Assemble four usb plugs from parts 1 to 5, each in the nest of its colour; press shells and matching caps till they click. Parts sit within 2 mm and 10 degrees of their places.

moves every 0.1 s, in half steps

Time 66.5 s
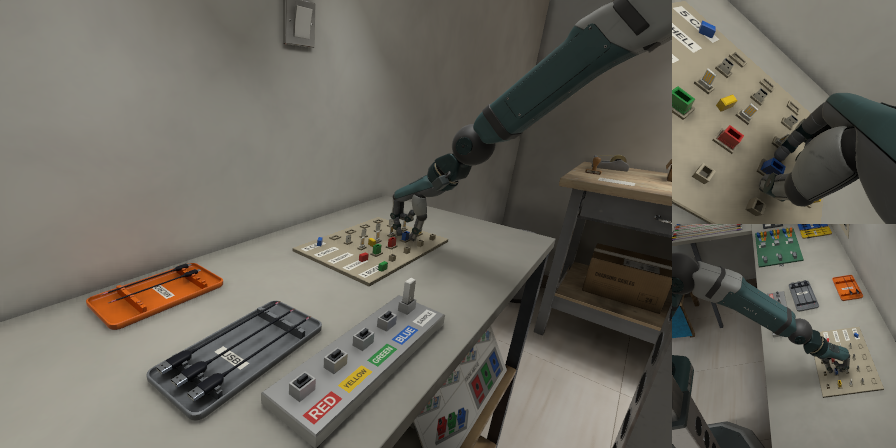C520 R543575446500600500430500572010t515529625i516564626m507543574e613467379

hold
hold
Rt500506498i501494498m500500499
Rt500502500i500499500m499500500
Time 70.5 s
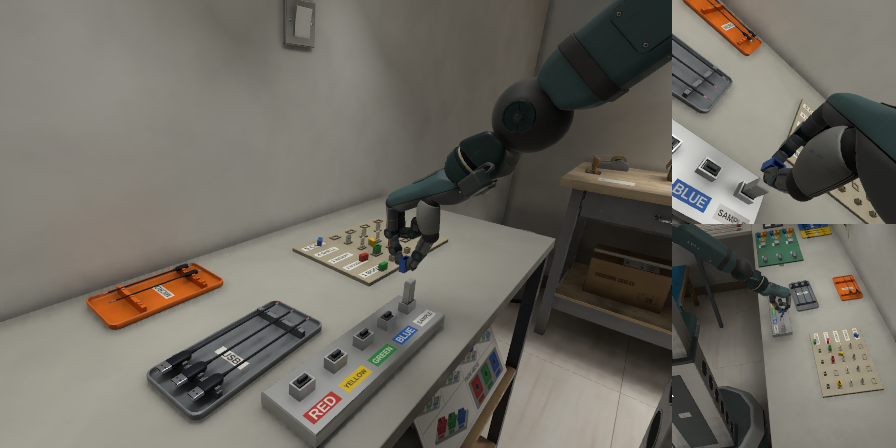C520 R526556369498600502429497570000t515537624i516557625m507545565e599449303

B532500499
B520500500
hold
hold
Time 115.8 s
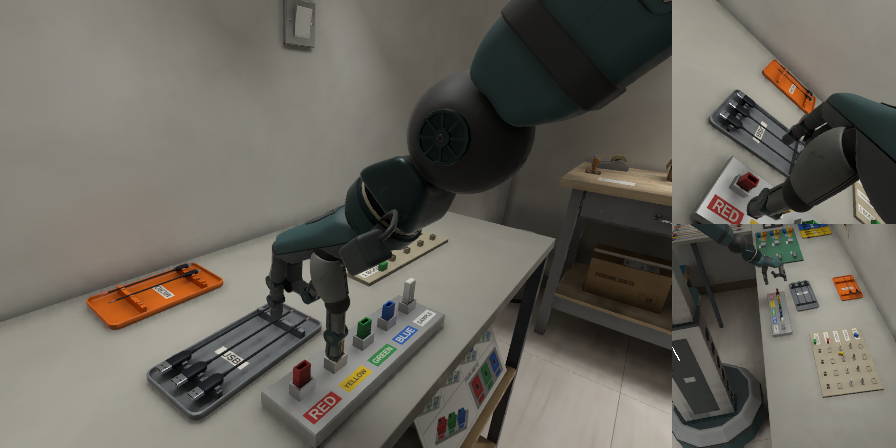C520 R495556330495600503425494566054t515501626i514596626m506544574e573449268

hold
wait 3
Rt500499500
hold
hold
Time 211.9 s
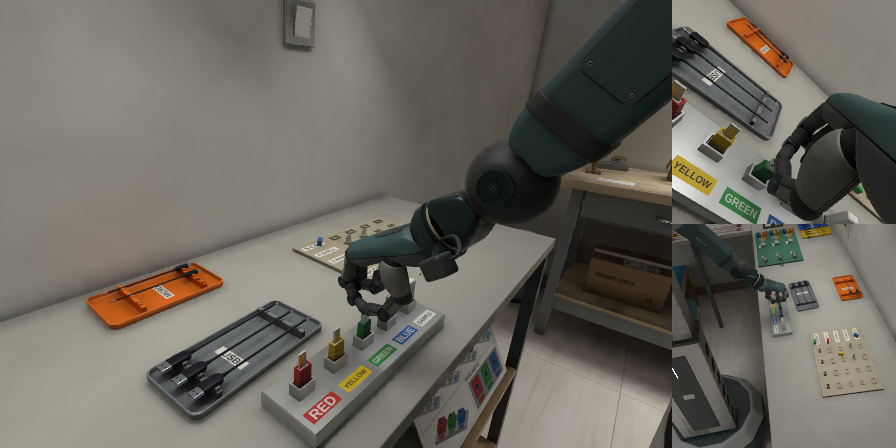C520 R513567352493600506428490569000t517541606i520550607m507545563e582450293

Ri504483486
Rt504519487i504483487
Rt504520486
hold
R500500500
R500490500t503517488i503486488m500500501
R500474500t502507495i501496495m499500503
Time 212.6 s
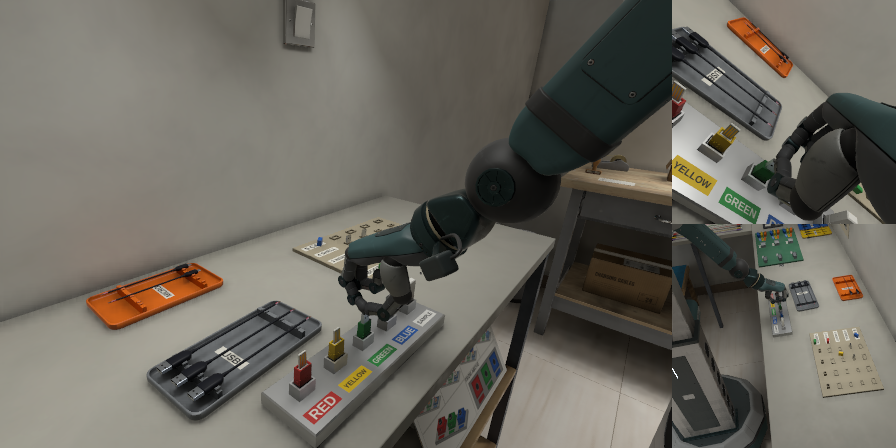C520 R513566352493600506428490569000t517541606i520550607m507545563e582450292

R488466511t501495500i499508499m499498508
R465472531499500497500t500491501i498512501m500499506
R443486549497498497500
R429496559497498497500m500500502
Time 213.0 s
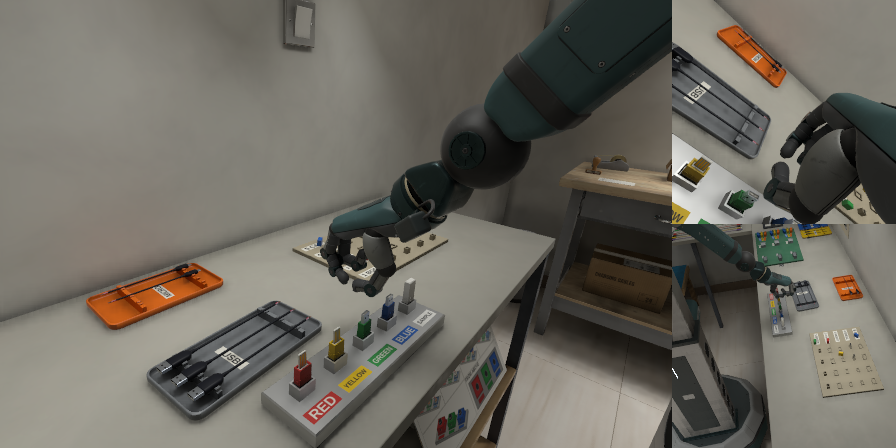C520 R506561358494600505428492568003t517534606i518561608m507544570e580451294

R426498563497498497500m500500502
R425500564497500497500m500500502
R425500564497500497500m500500502
R425500564499498497500m500500502
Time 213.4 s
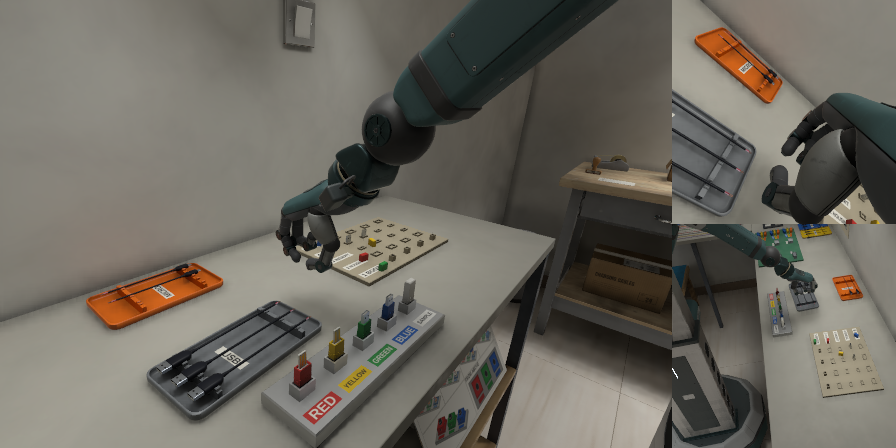C520 R492561370497600502427496568006t517532607i518562608m507544572e568458305

R428500563499498497500
R428500561499500497500
R436500555498500499500
R448500544500500500500
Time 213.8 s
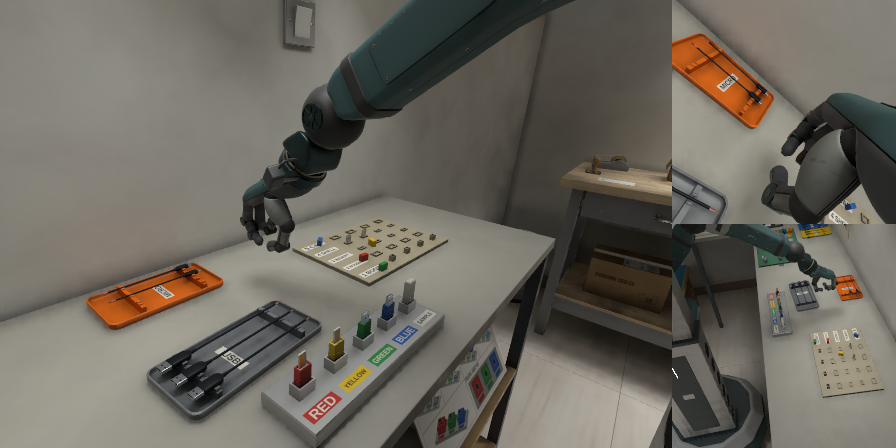C520 R475561385500600500426500568006t517532607i518562608m507544574e557468315

R466500529500500500500
R486500512
hold
hold
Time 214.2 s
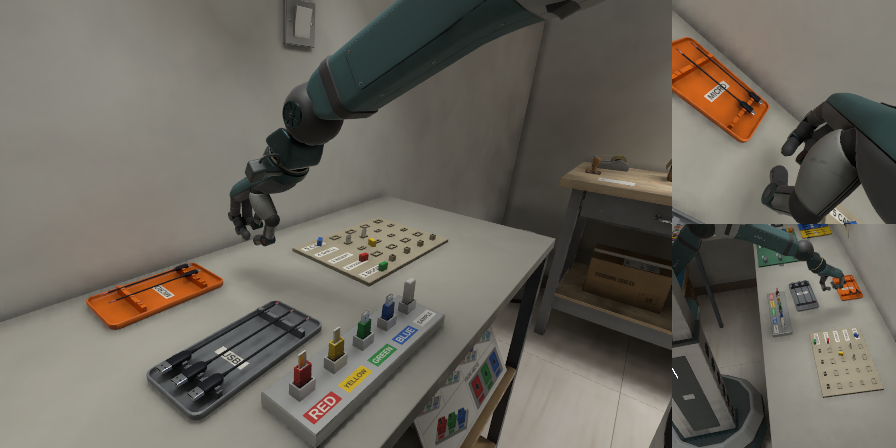C520 R470561388500600500426500568006t517532607i518562608m507544574e554472317

R500500500
B497500500
B488500499
B476500497
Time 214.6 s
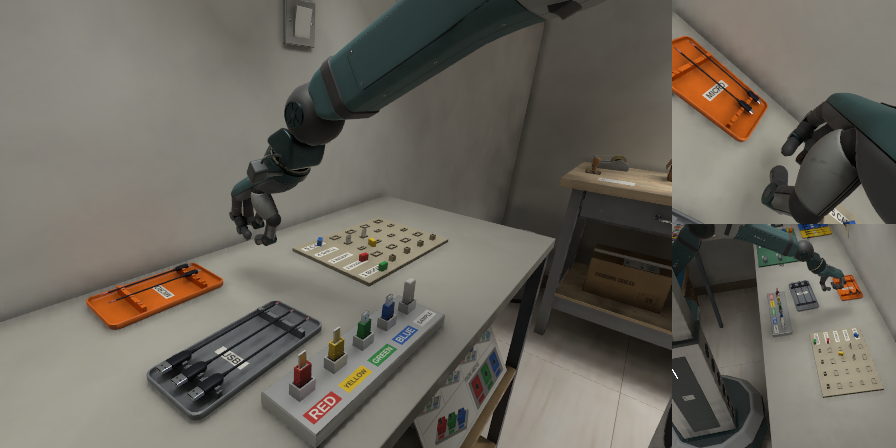C520 R471561390500600500426500568006t517532607i518562608m507544574e555472319

B463500495
B452500494
B444500493
B439501492
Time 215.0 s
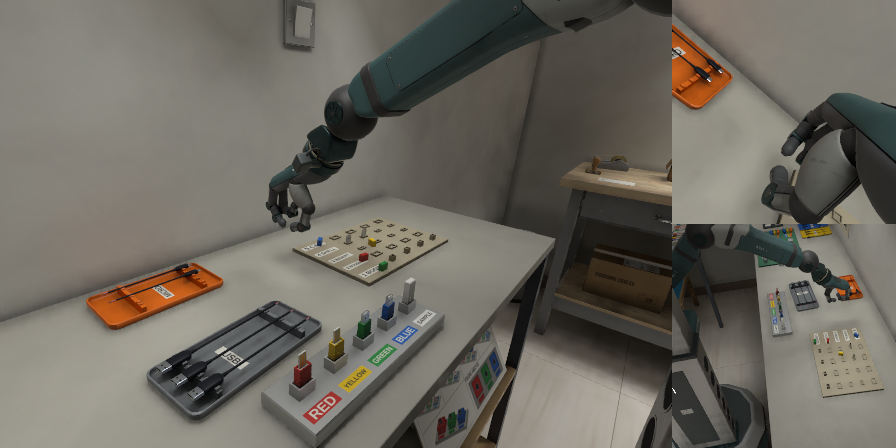C520 R485561407500600500427500569006t517532607i518562608m507544574e568472335

B437501492
B436500494
B439500495
B445500493
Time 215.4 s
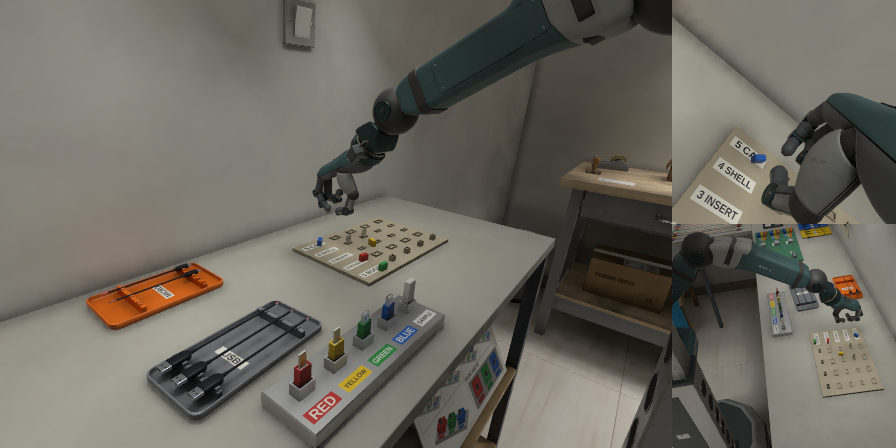C520 R505561431500600500429500570006t517532607i518562608m507544574e585472357

B453500494
B463500496
B475500497
B488500498
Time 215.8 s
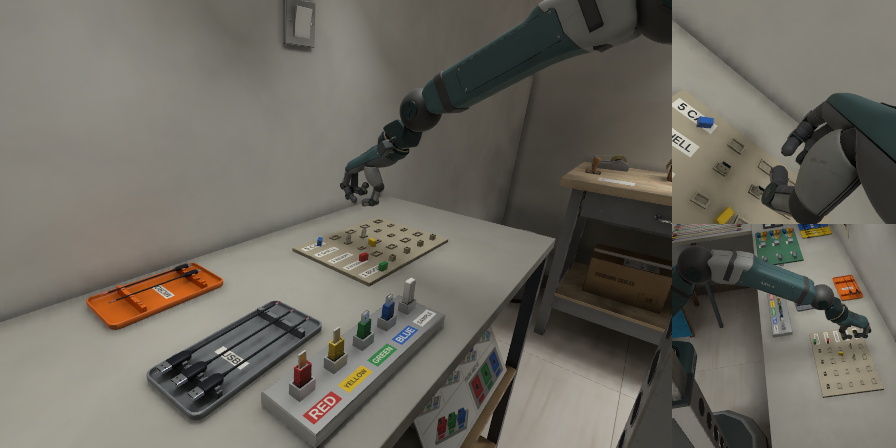C520 R517561446500600500430500571006t517532607i518562608m507544574e597472371

hold
hold
hold
hold
